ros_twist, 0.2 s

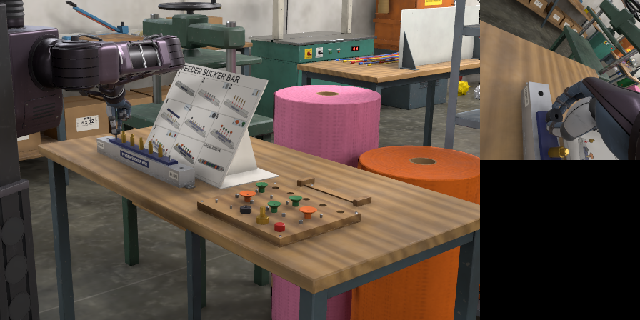R 542 123 82, 1 0 -100, 90 44 1, 20, tips 13 22 104, 20 54 106, 6 54 105, -8 36 47, -18 35 43. Base. Camera -1039 -1154 550, 85 46 -27, 48 -88 0

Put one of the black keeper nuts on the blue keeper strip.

twist: {linear: {x: -0.001, y: 0.000, z: -0.007}, angular: {x: 0.00, y: 0.00, z: 0.00}}
gripper: {position: 0.005}
thumb: {thumb_x: 0.000, thumb_y: 0.000, thumb_z: 0.000}
index: {index_x: 0.000, index_y: 0.000, index_z: 0.000}
middle: {middle_x: 0.000, middle_y: 0.000, middle_z: 0.000}
ring: {ring_x: 0.000, ring_y: 0.000, ring_z: 0.000}
little: {little_x: 0.000, little_y: 0.000, little_z: 0.000}
cmd_vel: {linear: {x: 0.000, y: 0.000}, angular: {z: 0.00}}
